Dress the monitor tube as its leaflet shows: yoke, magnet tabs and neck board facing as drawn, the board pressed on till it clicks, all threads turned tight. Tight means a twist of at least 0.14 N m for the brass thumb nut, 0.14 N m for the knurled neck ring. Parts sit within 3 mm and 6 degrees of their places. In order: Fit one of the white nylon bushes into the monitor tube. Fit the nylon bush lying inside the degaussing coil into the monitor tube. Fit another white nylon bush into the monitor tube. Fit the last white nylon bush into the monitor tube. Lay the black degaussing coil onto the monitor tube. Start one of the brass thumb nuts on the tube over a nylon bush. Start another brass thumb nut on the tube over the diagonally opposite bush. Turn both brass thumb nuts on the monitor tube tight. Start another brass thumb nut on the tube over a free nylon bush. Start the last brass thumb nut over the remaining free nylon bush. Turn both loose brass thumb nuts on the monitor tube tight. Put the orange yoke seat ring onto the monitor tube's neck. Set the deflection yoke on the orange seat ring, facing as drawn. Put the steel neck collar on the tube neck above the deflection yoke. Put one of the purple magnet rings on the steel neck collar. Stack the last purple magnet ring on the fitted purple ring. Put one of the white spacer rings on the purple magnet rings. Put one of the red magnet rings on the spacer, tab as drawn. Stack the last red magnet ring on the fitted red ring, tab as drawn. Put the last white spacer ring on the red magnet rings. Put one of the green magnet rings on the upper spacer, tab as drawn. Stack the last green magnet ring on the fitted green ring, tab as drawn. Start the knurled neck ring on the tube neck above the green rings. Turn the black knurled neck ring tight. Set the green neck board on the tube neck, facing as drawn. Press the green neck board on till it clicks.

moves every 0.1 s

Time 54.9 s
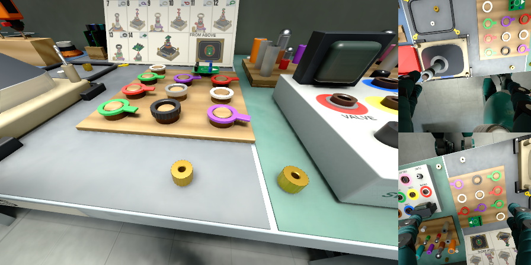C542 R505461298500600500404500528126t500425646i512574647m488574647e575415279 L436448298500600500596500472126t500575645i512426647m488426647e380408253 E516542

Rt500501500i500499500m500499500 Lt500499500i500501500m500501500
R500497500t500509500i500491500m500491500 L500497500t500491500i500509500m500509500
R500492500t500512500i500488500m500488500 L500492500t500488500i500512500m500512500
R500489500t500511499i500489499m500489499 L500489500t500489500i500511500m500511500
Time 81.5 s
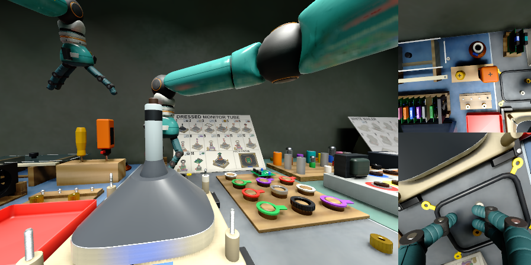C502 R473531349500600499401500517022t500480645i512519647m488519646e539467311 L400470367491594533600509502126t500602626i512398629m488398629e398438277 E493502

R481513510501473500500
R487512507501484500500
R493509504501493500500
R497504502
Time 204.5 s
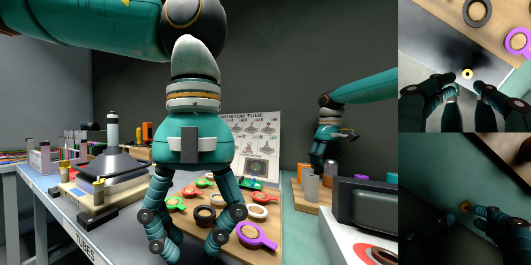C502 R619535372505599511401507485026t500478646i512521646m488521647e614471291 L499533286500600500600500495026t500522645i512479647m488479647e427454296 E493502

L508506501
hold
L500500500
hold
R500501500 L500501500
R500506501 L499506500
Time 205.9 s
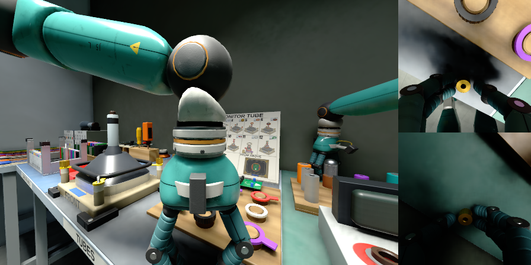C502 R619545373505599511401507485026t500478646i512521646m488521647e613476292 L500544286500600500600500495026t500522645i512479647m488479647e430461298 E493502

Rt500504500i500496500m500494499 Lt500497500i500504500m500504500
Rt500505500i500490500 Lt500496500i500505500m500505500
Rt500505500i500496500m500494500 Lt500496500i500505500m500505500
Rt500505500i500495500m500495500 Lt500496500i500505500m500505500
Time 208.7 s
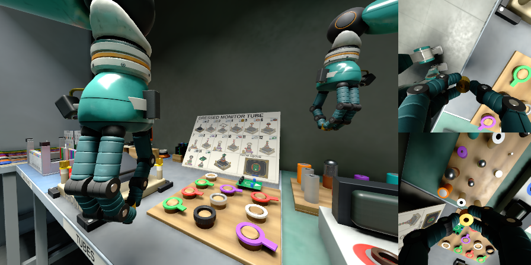C502 R582498334490599506505507400011t500486645i512513646m488514646e628454269 L477522288500600500508500600009t500514644i512487646m488487646e406444286 E493502

R447496464499464500500e496496505 L478489502499462500500e480488483
R447500465499464501500 L478489502499462500500
R446504465500464501500 L478489502500462500500
R447508465500464500500 L478489502500462501500
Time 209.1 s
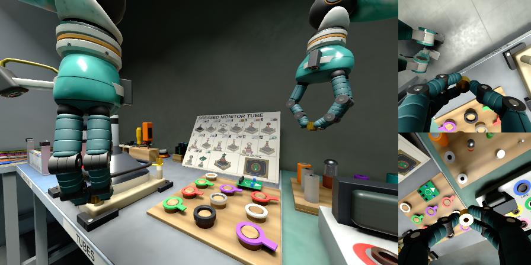C502 R558498318488599500556507417011t500486645i512513646m488514646e625453274 L467517289500600500452500588009t500514644i512487646m488488646e397440278 E493502

R447511466499464500500 L478489502500462501500
R448514467499464500500 L477490501500462500500e482492479
R448516467499464501500 L477490502501462500500
R449517468499466501500e465508537 L477491502500463500500
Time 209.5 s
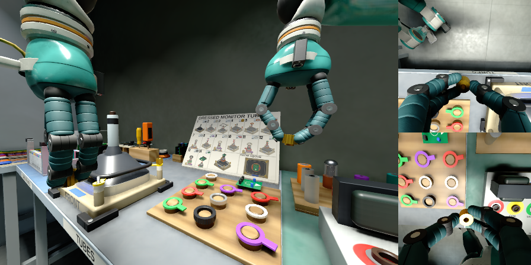C502 R536505303490599493591506459011t500486645i512513646m488514646e615457288 L457513290500600500412500548009t500514644i512487646m488488646e389437269 E493502

R453518471500471500500m500490496 L479493502500466500500
R459517475500478500500 L481494502500470500500
R471513481499488501500 L483497501500481500500
R481508488500497501500 L486499501500491500500
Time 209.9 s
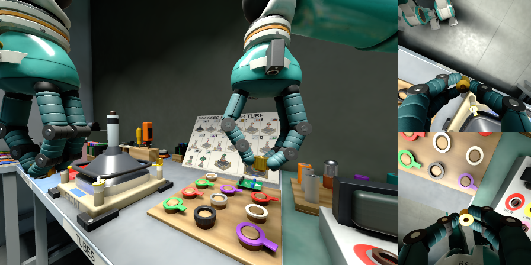C502 R520511294492599491599506485011t500485645i512513646m488514646e600461301 L449511290500600500401500513009t500514644i512487646m488488646e383438262 E493502

R491504494 L492501500
hold
L500500500
hold
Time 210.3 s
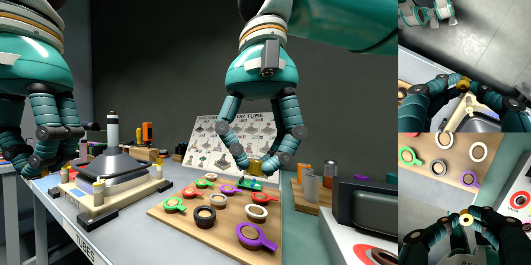C502 R519512293492599491599507484011t500485645i512513646m488514646e597462303 L448511290500600500401500512009t500514644i512487646m488488646e381438260 E493502

R500500500
B500502499
B501504497
B502506495
B502509493
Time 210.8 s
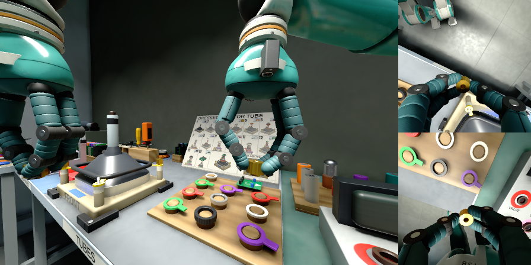C502 R519512293492599491599507484011t500485645i512513646m488514646e597462303 L448511290500600500401500512009t500514644i512487646m488488646e381438260 E493502

B502512492
B503515490
B504517488
B505519486
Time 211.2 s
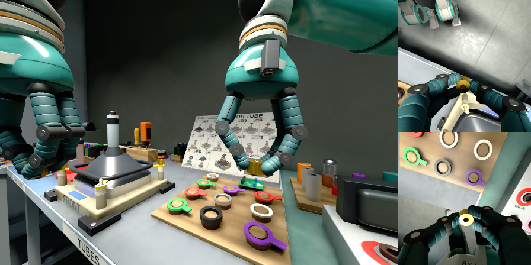C502 R519512293492599491599507484011t500485645i512513646m488514646e597462303 L448511290500600500401500512009t500514644i512487646m488488646e381438260 E493502

B505522484
B505524482
B506526481
B507528480
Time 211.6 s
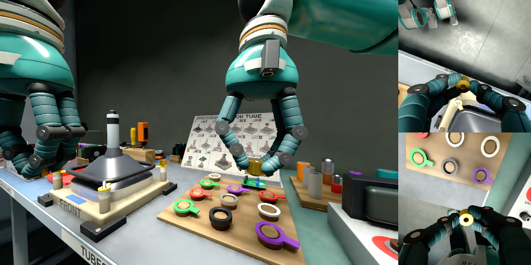C502 R519512293492599491599507484011t500485645i512513646m488514646e597462303 L448511290500600500401500512009t500514644i512487646m488488646e381438260 E493502

B507530478
B507532477
B508533476
B508534475
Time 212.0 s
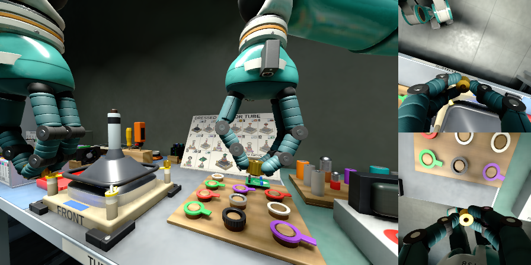C502 R519512293492599491599507484011t500485645i512513646m488514646e597462303 L448511290500600500401500512009t500514644i512487646m488488646e381438260 E493502

B508536474
B509537473
B509538473
B509538472
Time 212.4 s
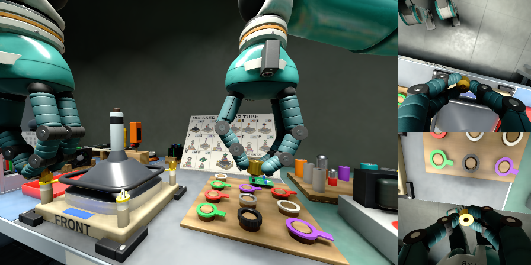C502 R519512293492599491599507484011t500485645i512513646m488514646e597462303 L448511290500600500401500512009t500514644i512487646m488488646e381438260 E493502

B510539471
B510539471
B509539472
B509539472
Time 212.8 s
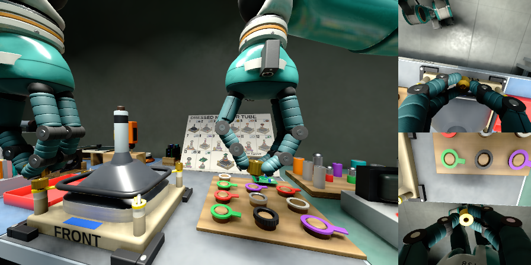C502 R519512293492599491599507484011t500485645i512513646m488514646e598462303 L448511290500600500401500512009t500514644i512487646m488488646e381438260 E493502

B509539471
B510539471
B509538472
B509537473
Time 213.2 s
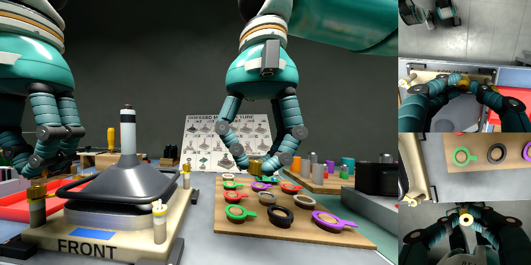C502 R519512293492599491599507484011t500485645i512513646m488514646e598462303 L448511290500600500401500512009t500514644i512487646m488488646e381438260 E493502

B509537474
B508536474
B508534475
B508532476
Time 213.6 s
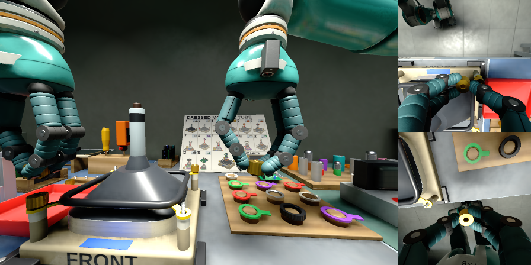C502 R519512293492599491599507484011t500485645i512513646m488514646e598462303 L448511290500600500401500512009t500514644i512487646m488488646e382438260 E493502

B507531478
B507529479
B506527480
B506525481
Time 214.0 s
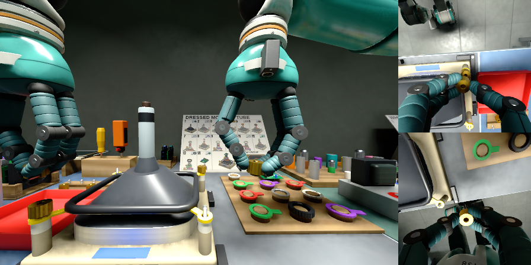C502 R519512293492599491599507484011t500485645i512513646m488514646e598462303 L448511290500600500401500512009t500514644i512487646m488488646e381438260 E493502

B505523483
B505521485
B504519487
B504516488
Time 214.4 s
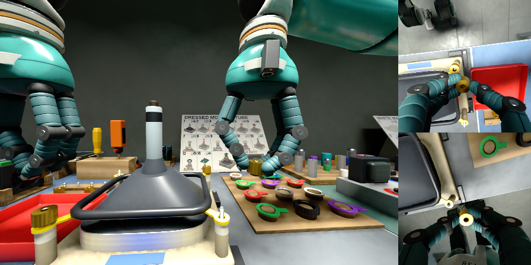C502 R519512293492599491599507484011t500485645i512513646m488514646e598462303 L448511290500600500401500512009t500514644i512487646m488488646e381438260 E493502

B503514490
B502511492
B502508494
B501506496
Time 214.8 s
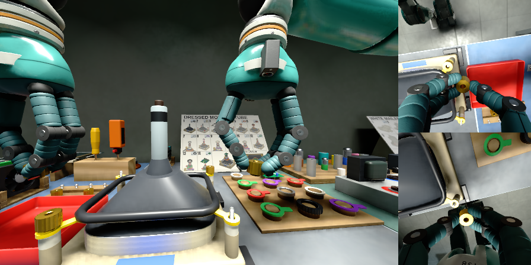C502 R519512293492599491599507484011t500485645i512513646m488514646e598462303 L448511290500600500401500512009t500514644i512487646m488488646e381438260 E493502

hold
Rt500510497i500490496
hold
hold
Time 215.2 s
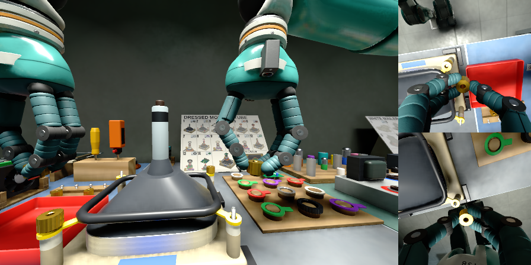C502 R519512293492599491599507484011t500485645i512512646m488513646e597462303 L448511290500600500401500512009t500514644i512487646m488488646e381438260 E493502

hold
hold
R500500500
hold
hold
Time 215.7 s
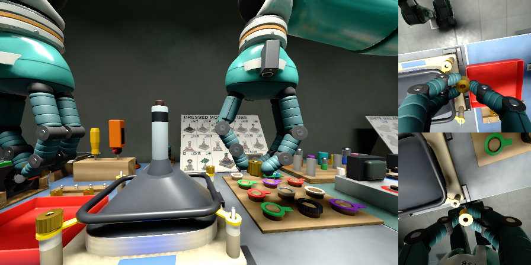C502 R519512293492599491599507484011t500485645i512512646m488513646e597462303 L448511290500600500401500512009t500514644i512487646m488488646e381438260 E493502

R492504496501500499500 L501500509500498500500
R484508492502500498500 L502500520500496500500
R482512492503499498500 L504501533500494500500
R485512494502499498500 L505502543500492500500
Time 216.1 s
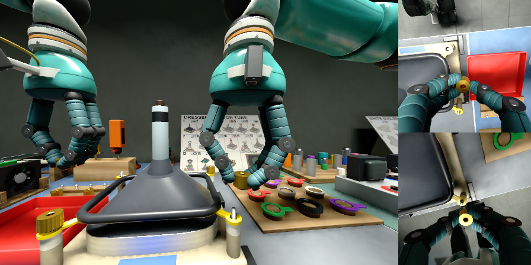C502 R513516290495600494599504485011t500485645i512512646m488513646e590463306 L449512301500600500400500505009t500514644i512487646m488488646e384439264 E493502

R492508496501500499500 L506503549500491500500
L506504551501490500500e523502525
L507506549501491500500
L506507545501492500500
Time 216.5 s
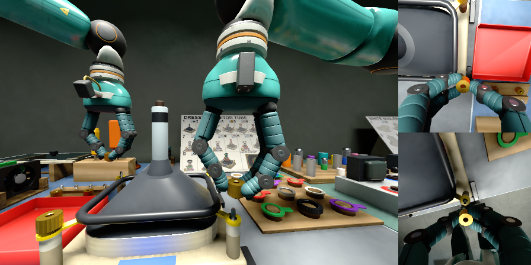C502 R511517289495600495599504485011t500485646i512512646m488513646e587464308 L452514323500600499400500491009t500514644i512487646m488488646e394441276 E493502

L504509533501494500500
L502509521501496500500
L501506509
hold
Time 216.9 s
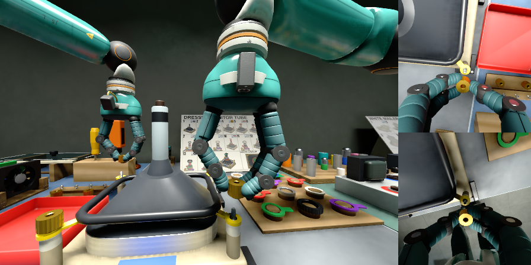C502 R511517289495600494599504485011t500485646i512512646m488513646e587464308 L453517331500600500401500486009t500514644i512487646m488488646e399444281 E493502

hold
hold
R499507505 L499506496
R499513509 L499512493
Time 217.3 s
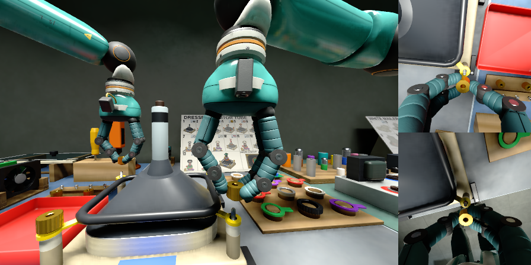C502 R511519291495600494599504485011t500485646i512512646m488513646e587465308 L453519329500600500401500486009t500514644i512487646m488488646e399444281 E493502

R500514506 L499514494
R500513502 L500512498
R500511500 L500510500
R500508500t500511495i500492497 L500507500
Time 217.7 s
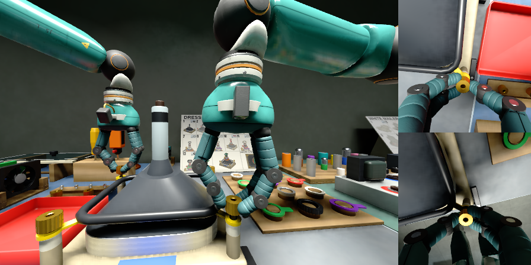C502 R511525292495600494599504485011t500485645i512512646m488513646e587469308 L453524328500600500401500486009t500514644i512487646m488488646e398446281 E493502

R500504500 L500504500
hold
hold
R500501500500524500500t500514494i500489496m500488496 L500501501500524500500t500486494i500512495m500511496
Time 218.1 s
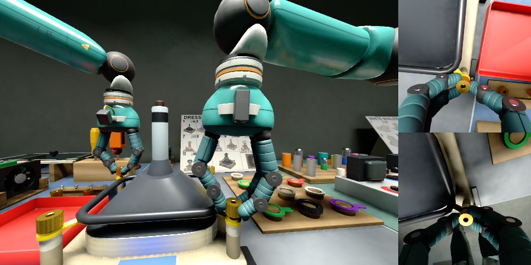C502 R511525292495600495598504481010t500485645i512512646m488513646e587469308 L453524328500600500400500490009t500514644i512487646m488488646e398447281 E493502

R500501500500549500500t500515493i500489495m500488495e504494498 L500501501500549500500e500505501
R501501500500558501500i500488495m500487495 L500501501499558501500t500485494
R501501500500558501500 L500501501500558501500i500512495
R500501500500558500500 L501501501500558500500
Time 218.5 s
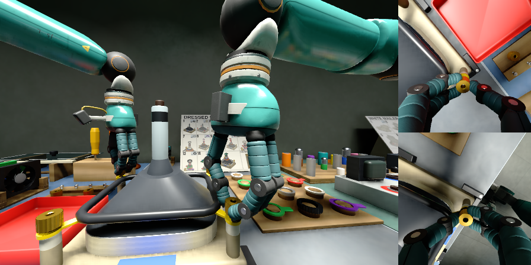C502 R512525292492600500550504414010t500485645i512512646m488513646e589467307 L453524329500600500427500569009t500514645i512488646m488488646e397449282 E493502

R500501500500558500500 L501501501500559500500e499505501
R500501500500558500500 L501501500500559500500
R500501500500559501500e493495502 L501501500500558501500
R500501500500559501500 L501501500499558501500
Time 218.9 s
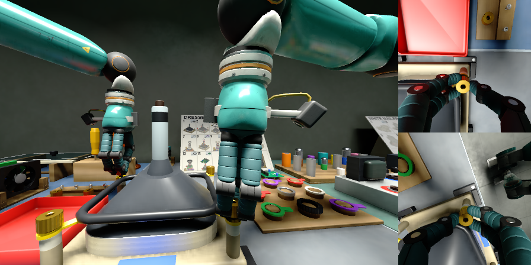C502 R512525292495600506466504406010t500485645i512512646m488513646e587465308 L453524329500600500506500600009t500514645i512488646m488488646e397451282 E493502

R500501500500558500500 L501501500499558500500e501504502
R500501500500558500500 L500501500500558500500
R499501499500559500500 L500501499500559500500
R499501500500559500500e490496503 L500501499500559500500
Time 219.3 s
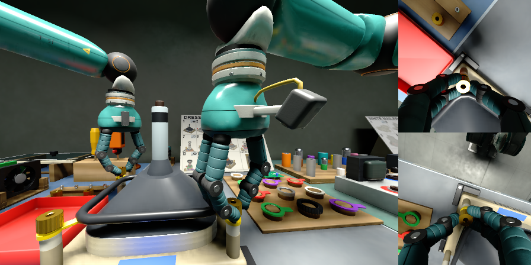C502 R512525291502600507406504466010t500485645i512511645m488513646e582464309 L454524329500600500581500559009t500514645i512488646m488488646e396454283 E493502

R499501500500558501500 L500501499500558500500
R499501500500558501500 L500501499500558500500
R499501500500559500500 L500501499499558500500e500502500
R499501500500559500500 L500501500499558500500
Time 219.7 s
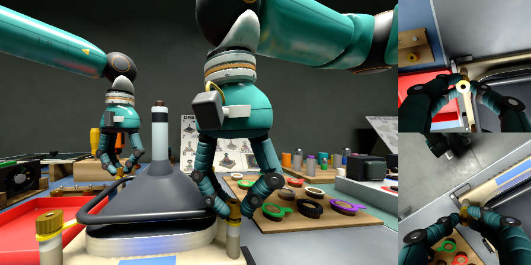C502 R512526291507600503414504551010t500485645i512511645m488512646e580463310 L454524328500600499597500476009t500514645i512488646m488488646e395456283 E493502

R499501500500558500500e498494500 L499501499500559500500
R499501500500558501500 L499501499500559500500
R499501500500559501500 L499501500500558500500
R499501501499559501500 L499501500500558500500e499502500
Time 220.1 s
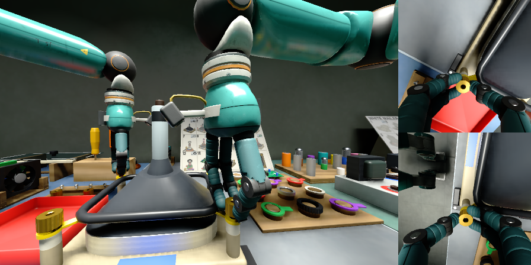C502 R512525291507600497484504599010t500485645i512511645m488513646e580461310 L453524328500600500544500410009t500514645i512488646m488488646e395458283 E493502

R499501501499558500500 L499501500500558500500
R499501501500558500500 L499501500500558500500
R500501501500555500500t500512495i500492497m500491497 L499501501499555500500t500489495i500509497m500508497
R500501500500538501500t500504499i500497499m500497499e506495497 L499501501499538500500t500496499i500503499m500503499
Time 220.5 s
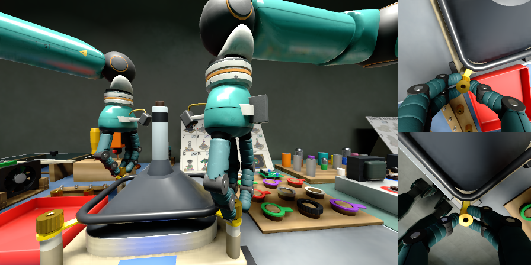C502 R511525291503600493561504579010t500485645i512512646m488513646e582460309 L453524328500600500465500406009t500514645i512488646m488488646e394460283 E493502

R500501500500519500500t500499500i500501500m500501500 L500501500500519500500t500501500i500499500m500499500
R500501500500507500500t500498500i500502500m500502500 L500501500500507500500t500502500i500498500m500498500
Rt500497500i500503500m500502500 L500501500500502500500t500503500i500497500m500497500
Ri500502500 Lm500497500e501496500
